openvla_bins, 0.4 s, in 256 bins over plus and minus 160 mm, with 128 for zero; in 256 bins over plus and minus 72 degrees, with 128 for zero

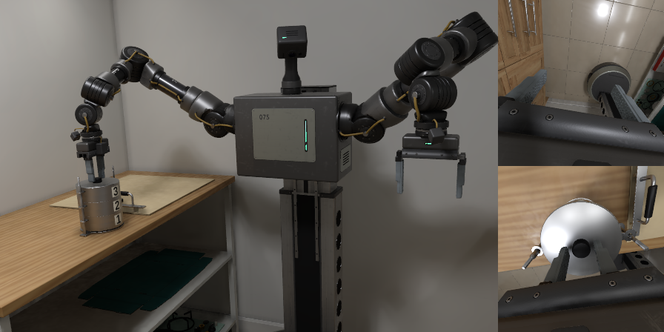R -506 34 1589, 5 98 21, 33 -21 92, 42. L 394 52 1047, 4 98 21, -89 -5 45, 110. Base. Camera 1368, -4 -98 -21

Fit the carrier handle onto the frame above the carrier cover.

121 96 140 128 129 128 97 128 128 128 128 128 128 255 128 128 128
